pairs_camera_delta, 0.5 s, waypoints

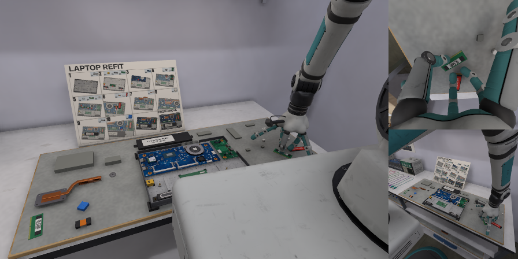R 336 68 811, -5 85 52, 62 -38 69, 32, tips 0 -24 147, 112 -36 129, 14 20 147, -14 19 147, -108 -35 133. Base. Camera 501, 5 -85 -52

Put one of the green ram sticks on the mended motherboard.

position x=+0 y=+12 z=+8 rotation rx=+0.0 ry=+0.1 rz=+0.2 index index_x=-1 index_y=+0 index_z=+0 middle middle_x=+0 middle_y=+0 middle_z=+0 ring ring_x=+0 ring_y=+0 ring_z=+0 little little_x=-4 little_y=-1 little_z=-4 | base forward=+0 left=+0 turn_left=+0.0
